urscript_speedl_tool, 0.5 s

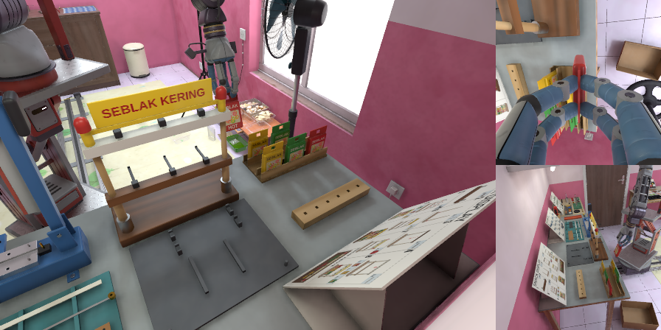R -60 342 735, 16 95 -27, -46 32 83, 0, tips 18 -5 147, 18 8 147, -18 7 146, -18 -6 146. Base. Camera 572, 1 64 77, 100 -1 0

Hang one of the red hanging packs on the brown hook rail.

speedl(in_tool([0.209, -0.066, 0.124, 0.15, -0.01, -0.04]), a=5)
rq_move(255)
set_thumb([0.000, 0.000, 0.000])
set_index([0.000, 0.000, 0.000])
set_middle([0.000, 0.000, 0.000])
set_ring([0.000, 0.000, 0.000])
set_base([0.000, 0.000, 0.000])
